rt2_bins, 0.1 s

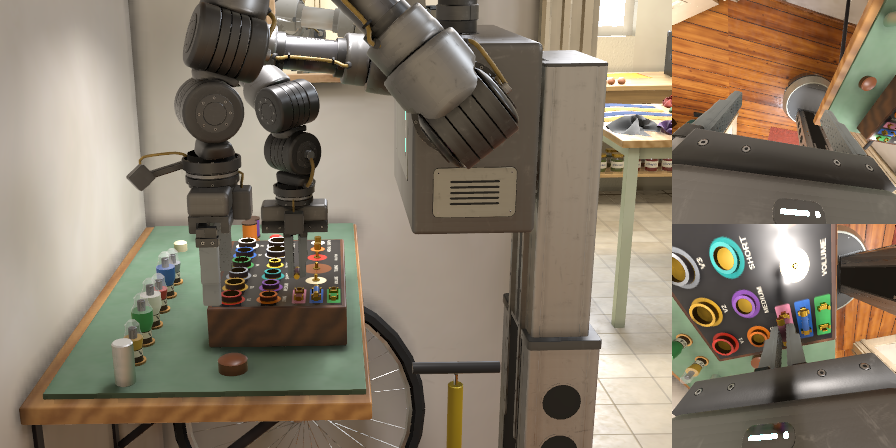R 309 -60 133, -1 0 -100, -100 1 1, 9. L 388 359 273, 0 0 -100, 0 -100 0, 110. Base. Camera 247 1381 644, 0 -96 -29, -100 1 -2

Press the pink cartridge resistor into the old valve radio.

0 128 128 124 128 128 128 255 128 128 128 128 128 128 0 128 128 128
